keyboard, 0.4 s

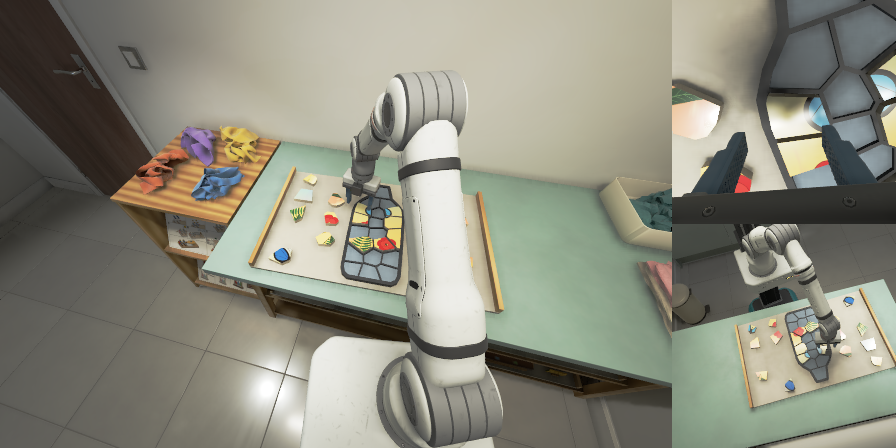R 80 669 621, 0 100 1, 91 1 -42, 65. Base. Camera 739, 0 79 62, 100 0 0

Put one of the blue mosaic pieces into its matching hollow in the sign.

> a67 r7 w29 e26 z2
